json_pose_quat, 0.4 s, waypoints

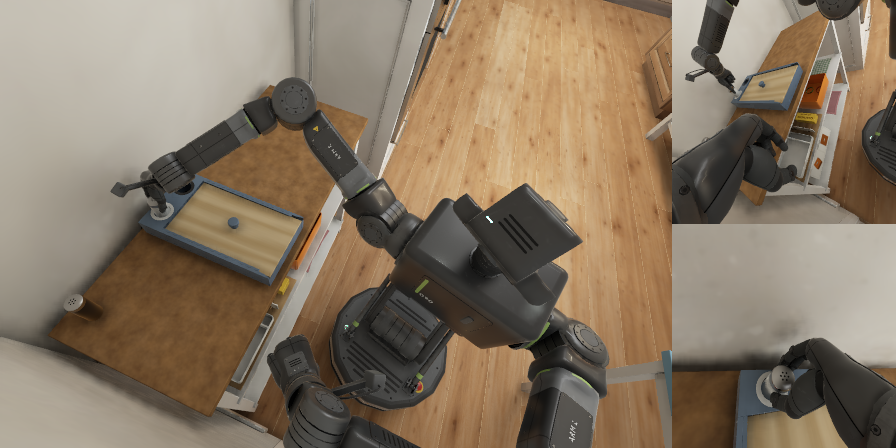R 334 -748 96, 21 -6 -98, -21 -98 1, 32, tips 15 23 124, 24 70 125, 6 69 125, -10 43 56, -22 42 50. L 395 -174 153, -1 0 -100, 46 89 0, 13, tips 15 -27 124, 15 -67 126, 7 -44 75, -10 -40 66, -22 -39 59. Base. Camera 464 -110 834, -46 -27 -85, -62 78 9
{"right": {"position": [0.334, -0.748, 0.096], "rotation": [0.017, 0.988, -0.104, 0.109], "gripper": 0.032, "thumb": [0.015, 0.023, 0.124], "index": [0.024, 0.070, 0.125], "middle": [0.006, 0.069, 0.125], "ring": [-0.010, 0.043, 0.056], "little": [-0.022, 0.042, 0.050]}, "left": {"position": [0.395, -0.174, 0.153], "rotation": [0.005, -0.239, -0.971, -0.001], "gripper": 0.013, "thumb": [0.015, -0.027, 0.124], "index": [0.015, -0.067, 0.126], "middle": [0.007, -0.044, 0.075], "ring": [-0.010, -0.040, 0.066], "little": [-0.022, -0.039, 0.059]}, "base": [0.000, 0.000, 0.000]}

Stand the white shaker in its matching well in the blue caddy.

{"right": {"position": [0.335, -0.748, 0.089], "rotation": [0.017, 0.988, -0.104, 0.113], "gripper": 0.017, "thumb": [0.018, 0.047, 0.117], "index": [0.022, 0.057, 0.122], "middle": [0.006, 0.059, 0.121]}, "left": {"index": [0.015, -0.066, 0.125], "ring": [-0.010, -0.041, 0.065], "little": [-0.021, -0.039, 0.059]}}
